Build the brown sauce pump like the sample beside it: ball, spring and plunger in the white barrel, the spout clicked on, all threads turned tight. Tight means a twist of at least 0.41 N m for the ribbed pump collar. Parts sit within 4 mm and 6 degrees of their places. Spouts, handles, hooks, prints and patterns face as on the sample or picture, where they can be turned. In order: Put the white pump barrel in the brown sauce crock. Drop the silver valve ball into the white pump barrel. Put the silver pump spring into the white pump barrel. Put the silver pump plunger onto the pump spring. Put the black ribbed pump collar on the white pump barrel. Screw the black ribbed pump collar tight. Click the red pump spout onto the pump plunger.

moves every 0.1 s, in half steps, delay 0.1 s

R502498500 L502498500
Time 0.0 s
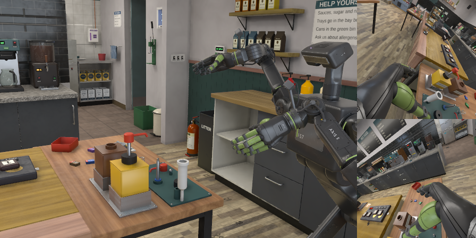C514 R526536601421543457453502588096t515488623i521606624m504606625r487607622l472604602e605523668 L556580503435546560558479579096t515512623i521394624m504394625r487393622l472396602e632597440

Rm500498500
Ri498500500m500481499r500489501l500498501
Ri496500500m500456485r500458494l502476507
Ri495500500m502446462r502437467l506446496
Rm502461457r503452448l507440467
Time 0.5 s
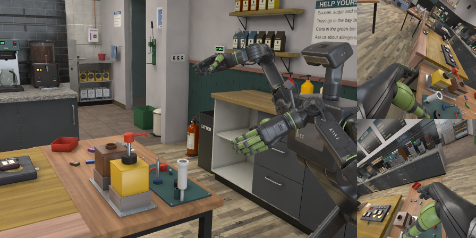C514 R526536601421543457453502588091t515488623i519605624m504582622r487588622l472596606e605523668 L556580503435546560558479579096t515512623i521394624m504394625r487393622l472396602e632597440

Ri498500500m502484471l505464455
Rl501491467
Rm500499494l500501485
Rt500501500i500499500m500500495r500500495
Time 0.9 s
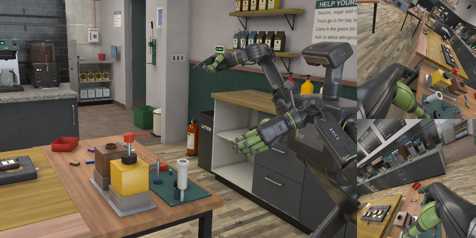C514 R526536601421543457453502588072t515488623i515605624m506543578r490540571l479538564e605523668 L556580503435546560558479579096t515512623i521394624m504394625r487393622l472396602e632597440

Rt500512501i500489501l500501497 L503498490500496500500
Rt500515501i500487501 L504498472500492500500
Rt500514501i500487501 L511498445500486500500
R502498500i500491501 L518498421500478500500
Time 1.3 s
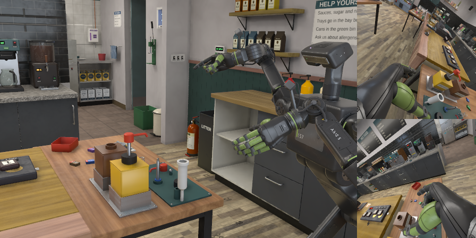C514 R526536601421543457453502588056t515498624i515595625m506543574r490540566l478539559e605523668 L556580500433546558556479580096t515512623i521394624m504394625r487393622l472396602e634597439

Rt501522499i501477499m500500497r500501498l501500498 L525498404500472500500
Rt500509500i500492500m500500499r500500499l501500500 L530498400500472500500
Rt499496500i499506500m500500501r500500501 L537498402500472502500e599470482
Rt499489500i499512500r500500501l500500501 L543498403500470502500e604460488
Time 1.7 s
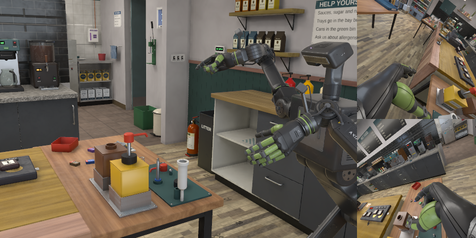C514 R526536601421543457453502588030t516516625i516578626m506543573r490540565l479539559e605523668 L561580477422546543537479590096t515512623i521394624m504394625r487393622l472396602e657592433

L543498413500472500500e598454495
L540498428500476500500
L528498454500484500500
L511498483
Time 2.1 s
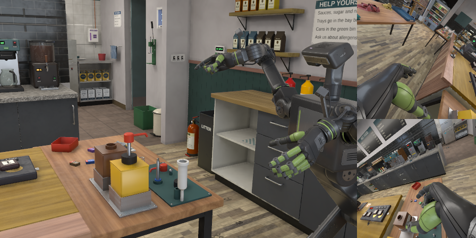C514 R526536601421543457453501588044t515506624i515587625m506543574r490540566l479539559e605523668 L569580459415545528521479596096t515512623i521394624m504394625r487393622l472396602e673584433

hold
hold
hold
hold
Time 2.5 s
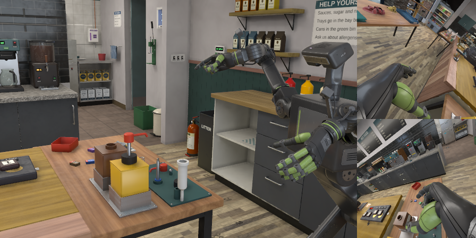C514 R526536601421543457453501588044t515506624i515587625m506543574r490540566l479539559e605523668 L570580457415546526518479596096t515512623i521394624m504394625r487393622l472396602e676582433

hold
R500498502
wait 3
R500494502e500494500 L500494500e500496500
R500482502e500482500 L500482500e500484500
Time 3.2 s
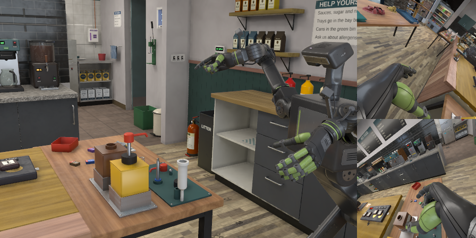C514 R526535601421543457453501588044t515506624i515587625m506543574r490540566l479539559e606523668 L570579457415546526518479596096t515512623i521394624m504394625r487393622l472396602e676582433

R500468502e500468500 L500468502e500468500
R500456500e500458500 L500454502e496460500
R500446500e502454498 L498444502e490460499
R500448502e502456498 L498448500e492462498
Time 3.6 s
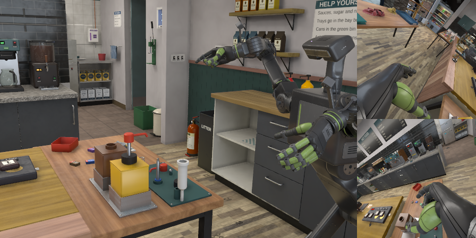C514 R526528601421543457453501588044t515506624i515587625m506543574r490540566l479539559e606517668 L570571457415546526518479596096t515512623i521394624m504394625r487393622l472396602e675576433

R500456502e500458500 L500458500e498460500
R500460500e500458500 L500460502e502456500
R500460500e500460500 L500458502e502456500
R500462502e500462500 L502460502e500460500
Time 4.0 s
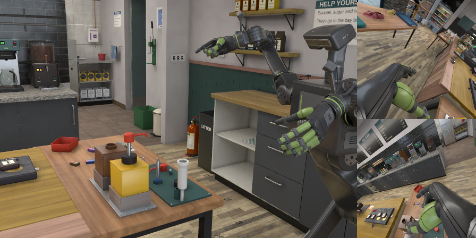C514 R526518601421543457453501588044t515506624i515587625m506543574r490540566l479539559e606507668 L570561457415546526518479596096t515512623i521394624m504394625r487393622l472396602e674567433

R500462502e500462502 L502462502e500462500
R502466502e498462502 L500466502e504458500
R502476502e496468502 L500476502e510458501
hold
